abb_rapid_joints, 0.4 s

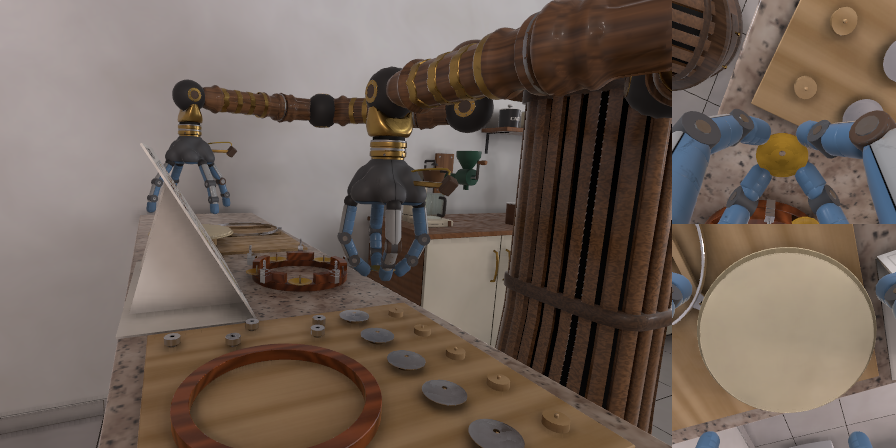R joints 52 91 -90 70 90 -90 -9, 800 -485 992, 0 0 -100, 89 45 0, 195, tips 0 -110 179, 109 0 179, 0 109 179, -109 0 179. L joints 40 86 -94 125 84 -89 -22, 528 85 947, 0 0 -100, 30 95 0, 40, tips 0 29 179, 30 1 179, 0 -31 179, -28 0 179. Torso joints 297. Base. Camera 864 656 1121, -39 -91 -16, -92 39 3
T_ROB_R: MoveAbsJ [52.1,90.6,-90.3,69.6,90.4,-89.7,-9.1], vmax, fine, tool0;
T_ROB_R: g_MoveTo 195.4;
T_ROB_R: Set_thumb [0.0,-109.6,178.9];
T_ROB_R: Set_index [109.4,0.0,179.0];
T_ROB_R: Set_middle [0.0,109.4,179.0];
T_ROB_R: Set_ring [-109.4,0.0,179.0];
T_ROB_L: MoveAbsJ [39.7,86.4,-93.9,125.2,84.4,-89.0,-21.7], vmax, fine, tool0;
T_ROB_L: g_MoveTo 39.8;
T_ROB_L: Set_thumb [0.0,28.7,178.5];
T_ROB_L: Set_index [30.2,0.8,178.8];
T_ROB_L: Set_middle [-0.4,-30.7,178.6];
T_ROB_L: Set_ring [-28.5,-0.1,178.9];
Set_torso [296.8];
Set_base [0.0,0.0,0.0];

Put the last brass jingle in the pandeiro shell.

T_ROB_R: MoveAbsJ [52.1,90.5,-90.3,69.7,90.4,-89.7,-9.1], vmax, fine, tool0;
T_ROB_L: MoveAbsJ [27.0,86.5,-91.6,119.0,85.9,-90.2,-3.3], vmax, fine, tool0;
T_ROB_L: g_MoveTo 25.1;
T_ROB_L: Set_thumb [0.0,21.4,175.4];
T_ROB_L: Set_index [19.1,0.3,173.9];
T_ROB_L: Set_middle [-0.4,-20.0,173.9];
T_ROB_L: Set_ring [-16.3,0.2,173.3];
Set_torso [298.4];
